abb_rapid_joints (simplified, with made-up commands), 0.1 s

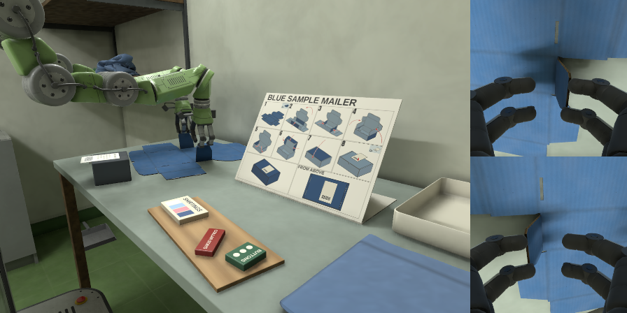R joints -6 17 54 29 50 -120 -30, 615 -98 867, 4 16 -99, 20 96 17, 35, tips 18 -29 129, 18 22 129, -18 22 129, -18 -23 128. L joints -3 47 10 44 145 126 38, 662 122 867, -3 -16 -99, 21 96 -16, 32, tips 18 27 129, 18 -21 129, -18 -21 129, -18 22 128. Torso joints 690. Base. Camera 27 -1114 1141, 57 78 -27, 80 -60 -2
T_ROB_R: MoveAbsJ [-6.4,17.1,54.5,28.8,49.9,-119.7,-29.5], v10, fine, tool0;
T_ROB_R: g_MoveTo 34.6;
T_ROB_R: Set_thumb [18.4,-28.8,128.9];
T_ROB_R: Set_index [18.4,21.9,128.8];
T_ROB_R: Set_middle [-18.4,21.9,128.8];
T_ROB_R: Set_ring [-18.4,-23.2,128.4];
T_ROB_L: MoveAbsJ [-3.4,46.9,9.5,43.6,145.0,126.1,38.4], v10, fine, tool0;
T_ROB_L: g_MoveTo 32.5;
T_ROB_L: Set_thumb [18.4,27.1,128.5];
T_ROB_L: Set_index [18.4,-21.4,128.7];
T_ROB_L: Set_middle [-18.4,-21.4,128.7];
T_ROB_L: Set_ring [-18.4,21.8,128.3];
Set_torso [689.6];
Set_base [0.0,0.0,0.0];

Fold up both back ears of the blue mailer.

T_ROB_R: MoveAbsJ [-8.5,20.4,50.4,27.4,48.2,-116.2,-29.6], v200, fine, tool0;
T_ROB_R: g_MoveTo 39.6;
T_ROB_R: Set_thumb [18.4,-28.0,130.8];
T_ROB_R: Set_index [18.4,27.9,130.8];
T_ROB_R: Set_middle [-18.4,27.9,130.8];
T_ROB_R: Set_ring [-18.4,-27.9,131.0];
T_ROB_L: MoveAbsJ [-5.4,47.2,8.0,43.4,146.8,123.8,41.6], v150, fine, tool0;
T_ROB_L: g_MoveTo 39.7;
T_ROB_L: Set_thumb [18.4,28.2,130.6];
T_ROB_L: Set_index [18.4,-27.7,130.2];
T_ROB_L: Set_middle [-18.4,-27.7,130.2];
T_ROB_L: Set_ring [-18.4,28.8,131.3];
Set_base [0.1,0.0,0.0];
